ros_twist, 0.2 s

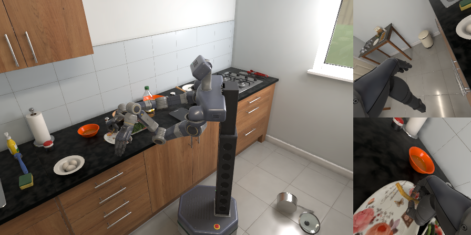R 729 -38 46, 1 0 -100, 99 -17 1, 0, tips 18 35 106, 19 55 108, 7 44 64, -10 43 57, -22 41 52. L 497 314 190, 2 -2 -100, -36 -93 1, 96, tips 15 12 123, 21 -106 124, 4 -106 125, -13 -107 122, -28 -104 102. Base. Camera 13 1316 982, 14 -86 -50, -99 -14 -4

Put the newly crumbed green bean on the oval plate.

right_twist: {linear: {x: -0.004, y: 0.013, z: -0.135}, angular: {x: -0.02, y: 0.05, z: 0.01}}
right_gripper: {position: 0.000}
right_thumb: {thumb_x: 0.000, thumb_y: 0.000, thumb_z: 0.000}
right_index: {index_x: 0.000, index_y: 0.000, index_z: 0.000}
right_middle: {middle_x: 0.000, middle_y: 0.000, middle_z: 0.000}
right_ring: {ring_x: 0.000, ring_y: 0.000, ring_z: 0.000}
right_little: {little_x: 0.000, little_y: 0.000, little_z: 0.000}
left_twist: {linear: {x: 0.000, y: 0.000, z: 0.000}, angular: {x: 0.00, y: 0.00, z: 0.00}}
left_gripper: {position: 0.096}
left_thumb: {thumb_x: 0.000, thumb_y: 0.000, thumb_z: 0.000}
left_index: {index_x: 0.000, index_y: 0.000, index_z: 0.000}
left_middle: {middle_x: 0.000, middle_y: 0.000, middle_z: 0.000}
left_ring: {ring_x: 0.000, ring_y: 0.000, ring_z: 0.000}
left_little: {little_x: 0.000, little_y: 0.000, little_z: 0.000}
cmd_vel: {linear: {x: 0.000, y: 0.000}, angular: {z: 0.00}}
